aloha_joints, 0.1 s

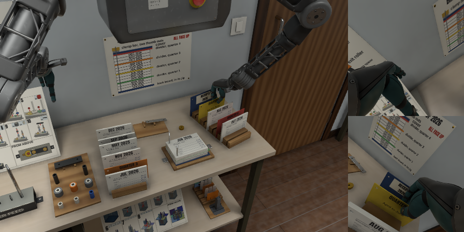R joints -31 60 -42 98 -74 -27 126, 221 -350 107, 15 3 -99, 97 18 15, 9, tips 15 35 125, 24 58 126, 6 59 125, -10 40 66. L joints -54 35 13 135 18 -45 22, 284 348 295, 0 0 -100, -100 0 0, 96, tips 15 12 123, 21 -106 124, 4 -106 125, -13 -107 122. Torso joints 680. Base. Camera -777 295 915, 73 -31 -61, -39 -92 0
[-0.940, 0.603, 0.233, 2.349, 0.318, -0.791, 0.378, 1.00, 0.015, 0.012, 0.123, 0.021, -0.106, 0.124, 0.004, -0.106, 0.125, -0.013, -0.107, 0.122, -0.534, 1.051, -0.732, 1.703, -1.286, -0.469, 2.193, 0.09, 0.015, 0.035, 0.125, 0.024, 0.058, 0.126, 0.006, 0.059, 0.125, -0.010, 0.040, 0.066, 0.680, 0.000, 0.000, 0.000]

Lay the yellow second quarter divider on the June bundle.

[-0.940, 0.603, 0.233, 2.349, 0.318, -0.791, 0.378, 1.00, 0.015, 0.012, 0.123, 0.021, -0.106, 0.124, 0.004, -0.106, 0.125, -0.013, -0.107, 0.122, -0.535, 1.052, -0.732, 1.705, -1.284, -0.470, 2.192, 0.02, 0.015, 0.041, 0.125, 0.024, 0.052, 0.126, 0.006, 0.054, 0.125, -0.010, 0.040, 0.066, 0.680, 0.000, 0.000, 0.000]
